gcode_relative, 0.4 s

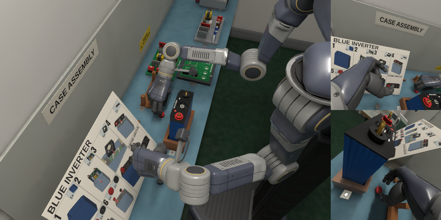R 456 -59 58, 0 0 -100, 17 99 0, 34, tips 15 23 124, 24 72 125, 6 72 125, -10 40 65, -21 39 59. L 406 234 251, 20 -74 -65, -96 -27 0, 32, tips 15 -14 124, 15 -79 126, 6 -44 74, -10 -40 66, -22 -39 60. Base. Camera 253 622 950, 16 -59 -79, -96 -29 2

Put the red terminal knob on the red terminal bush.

T1 G91 G1 X1.1 Y0.7 Z-31.4 A0.1 B-0.6 C0.5 S38.4
T1 M100 (little) 0.2 -0.1 0.9
T2 G91 G1 X0.0 Y0.0 Z0.0 A0.0 B0.0 C0.0 S32.4
